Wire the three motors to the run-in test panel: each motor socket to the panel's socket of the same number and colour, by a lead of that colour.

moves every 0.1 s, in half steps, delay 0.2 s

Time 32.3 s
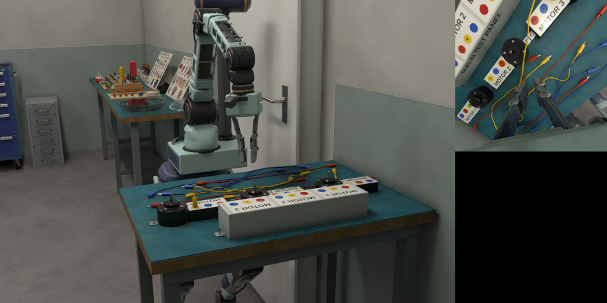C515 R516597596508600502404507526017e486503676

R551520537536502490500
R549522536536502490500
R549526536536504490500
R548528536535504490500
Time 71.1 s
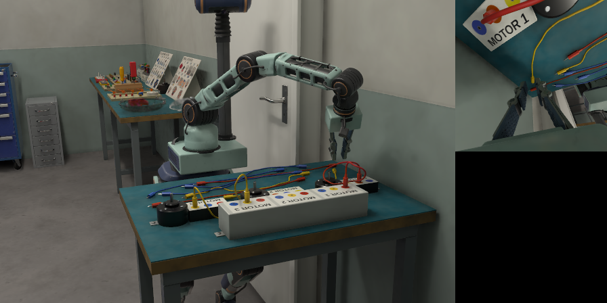C515 R588607629507582556400509498022e522539652

R503506511508502500500
hold
hold
hold
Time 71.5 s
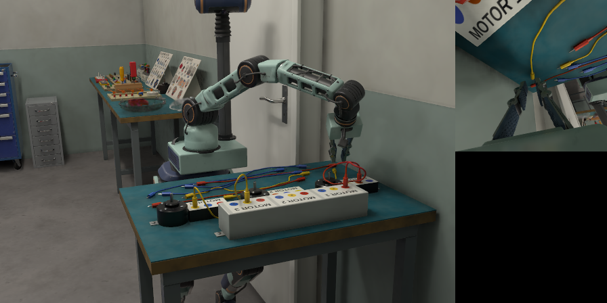C515 R588609632507578562400508501022e522541651

R499506504504502501500
R500512508510504503500
R497520516518508503500
R497528522524512503500
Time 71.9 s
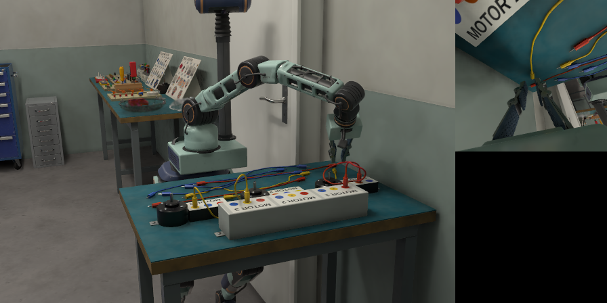C515 R588610633507576564400507502022e522542650

R497536524528512505500
R500538521528510505500
R498534518522508505500
R500530515512506502500
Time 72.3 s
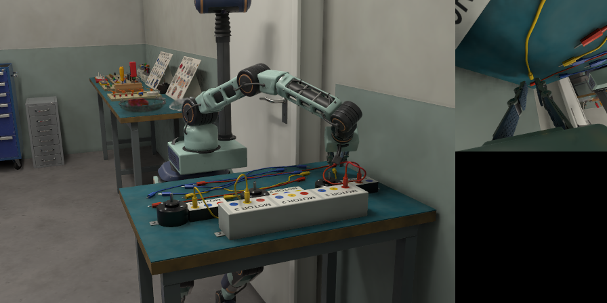C515 R588617638510563577401503511022e522550646

R501520511
R501512504502500501500
R500504500
hold
